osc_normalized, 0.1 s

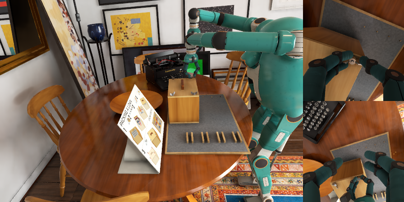R 439 -291 337, 0 -1 -100, -96 27 -1, 40, tips 0 -29 145, 12 28 146, -12 28 147. L 470 -130 210, 0 -1 -100, -96 -28 0, 16, tips 0 20 146, 12 -9 144, -12 -17 146. Base. Camera 567 1274 736, 12 -89 -44, -99 -8 -9

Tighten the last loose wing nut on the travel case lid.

[0.000, 0.000, 0.000, 0.000, 0.000, 0.000, 0.36, 0.000, 0.000, 0.000, 0.000, 0.000, 0.000, 0.000, 0.000, 0.000, -0.003, -0.002, -0.001, -0.002, -0.004, -0.104, 1.00, 0.000, 0.000, 0.000, 0.000, 0.000, 0.000, 0.000, 0.000, 0.000, 0.000, 0.000, 0.000]
